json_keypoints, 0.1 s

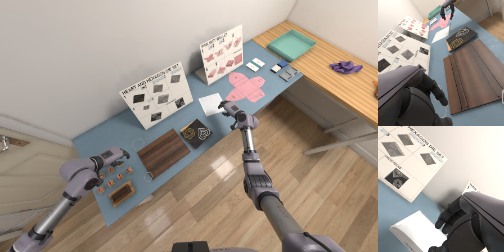R 656 -252 90, 43 19 -88, 76 45 46, 30, tips 15 24 125, 22 69 125, 5 70 125, -13 70 122, -33 70 109. L 350 340 137, 0 0 -100, -76 65 0, 9, tips 15 -29 124, 22 -63 126, 5 -43 74, -11 -40 66, -27 -37 59. Base. Head -3 66. Camera 219 -3 831, 41 -2 -91, -5 -100 0
{"right": {"points": [605.0, -274.6, 195.8, 637.0, -262.8, 78.1, 675.2, -240.3, 101.4], "thumb": [15.4, 24.4, 124.8], "index": [22.5, 69.4, 125.3], "middle": [5.0, 69.6, 125.4], "ring": [-12.8, 69.8, 121.6], "little": [-32.9, 70.1, 109.4]}, "left": {"points": [349.8, 340.0, 257.4, 339.1, 348.9, 137.3, 361.2, 330.2, 137.5], "thumb": [15.1, -29.4, 124.2], "index": [21.9, -63.4, 125.8], "middle": [5.0, -43.5, 74.2], "ring": [-11.3, -39.9, 66.2], "little": [-27.0, -37.2, 59.3]}, "base": [0.0, 0.0, 0.000], "head": [-0.052, 1.150]}

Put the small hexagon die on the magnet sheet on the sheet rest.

{"right": {"points": [605.6, -274.6, 204.3, 637.3, -262.6, 86.5, 675.6, -240.0, 109.8], "thumb": [15.5, 24.4, 124.8], "index": [22.7, 70.1, 126.0], "ring": [-13.0, 69.9, 121.6], "little": [-33.2, 70.7, 109.7]}, "left": {"points": [350.0, 340.0, 257.4, 339.2, 349.1, 137.4, 361.5, 330.2, 137.5], "thumb": [14.8, -29.0, 124.6], "index": [21.7, -63.5, 125.8], "middle": [5.0, -43.1, 74.2], "ring": [-11.5, -39.9, 66.2], "little": [-26.6, -37.8, 58.6]}, "base": [0.0, -0.2, 0.000], "head": [-0.054, 1.150]}
